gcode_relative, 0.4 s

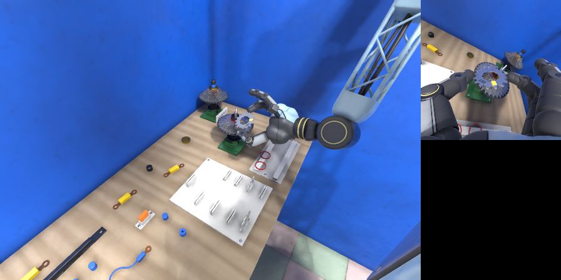R 617 -120 175, 91 26 -31, 39 -79 47, 63, tips 0 -45 170, 30 94 176, 0 42 172, -30 94 176. Camera 184 282 597, 64 -39 -66, -53 -85 -1

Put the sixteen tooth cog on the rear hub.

G91 G1 X38.5 Y-10.6 Z11.5 A23.2 B-2.0 C-10.0 S48.4
